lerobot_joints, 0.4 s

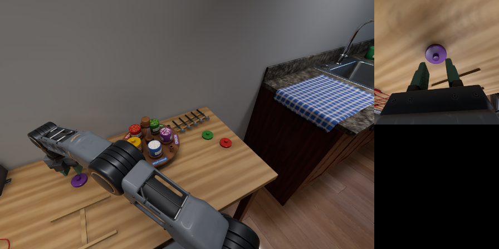R joints -34 58 48 0 74 53, 570 348 76, 0 -1 -100, -33 -95 1, 38. Torso joints 475. Base. Camera 15 128 660, 67 -34 -66, -46 -89 0
{"j1.pos": -34.3, "j2.pos": 58.4, "j3.pos": 47.5, "j4.pos": -0.2, "j5.pos": 74.4, "j6.pos": 53.5, "grip.pos": 41, "t1.pos": 475.0, "forward.pos": 0.0, "left.pos": 0.0, "turn_left.pos": 0.0}

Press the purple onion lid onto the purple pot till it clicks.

{"j1.pos": -34.4, "j2.pos": 58.7, "j3.pos": 48.6, "j4.pos": -0.1, "j5.pos": 73.0, "j6.pos": 53.5, "grip.pos": 41, "t1.pos": 474.9, "forward.pos": 0.1, "left.pos": 0.0, "turn_left.pos": 0.0}
